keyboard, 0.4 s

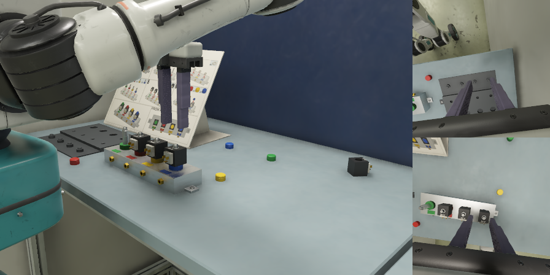R -68 207 838, 0 100 0, 71 0 -71, 43. L -483 202 1124, 0 100 0, -68 0 73, 46. Base. Camera 339, 0 28 96, 100 -1 0

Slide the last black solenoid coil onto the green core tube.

R> a1 w1 q1 L> a1 B 46 3 8.5
